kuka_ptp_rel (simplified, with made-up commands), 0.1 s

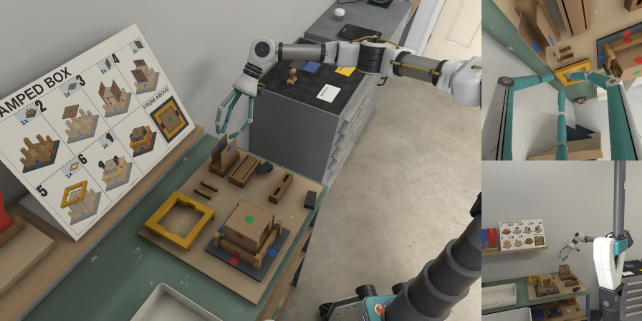R joints 63 59 -58 55 -74 67 74, 712 -420 216, 44 44 -78, -13 90 43, 35, tips 0 -24 200, 21 12 200, -21 12 199. Torso joints 505. Base. Camera 721 468 1027, -5 -68 -73, -100 6 1

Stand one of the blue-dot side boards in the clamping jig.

PTP_REL {A1 -0.91, A2 -1.86, A3 0.45, A4 -4.70, A5 2.15, A6 1.49, A7 -2.70}
GRIP(35.6)
